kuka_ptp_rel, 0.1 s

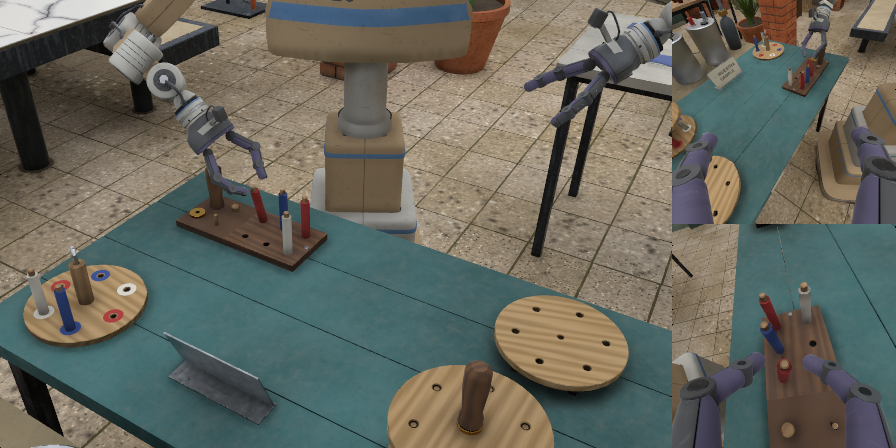R joints 7 47 -9 115 -69 -10 154, 354 -221 115, 32 65 -69, 76 -61 -23, 36, tips 0 -27 146, 0 26 147. L joints 78 58 -58 77 -83 39 118, 432 279 318, 8 -82 -56, -100 -6 -5, 126, tips 0 75 146, 0 -74 147. Torso joints 566. Base. Camera 1457 -38 776, -82 -2 -57, -2 100 0

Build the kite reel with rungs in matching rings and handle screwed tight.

R: PTP_REL {A1 -0.94, A2 -0.47, A3 -0.14, A4 -0.65, A5 0.96, A6 -0.35, A7 -1.66}
R: GRIP(26.8)
R: SET_thumb({thumb_x 0.0, thumb_y 2.5, thumb_z 0.0})
R: SET_index({index_x 0.0, index_y -2.4, index_z 0.0})
